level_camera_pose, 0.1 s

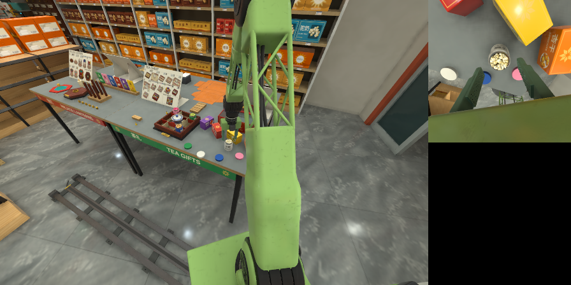R 93 655 730, -1 100 0, 98 1 19, 68. Base. Head -16 43. Camera 746, 0 69 73, 100 0 0
R523664433499600500598501519068 B500500500 E500500

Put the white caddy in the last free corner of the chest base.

R523666433
